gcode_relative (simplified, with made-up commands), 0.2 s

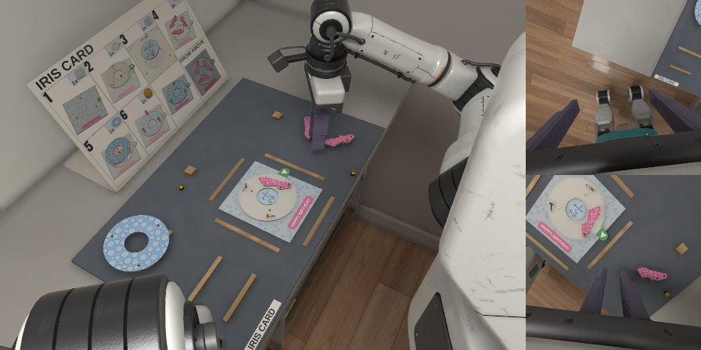R 205 -549 72, 1 2 -100, 9 -100 -2, 25. L 358 18 270, 0 0 -100, 0 -100 0, 128. Base. Camera 292 77 718, 2 -63 -77, -100 -1 -2

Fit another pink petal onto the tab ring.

T1 G91 G1 X-27.3 Y-27.1 Z-7.2 A-1.0 B0.0 C7.6 S24.6
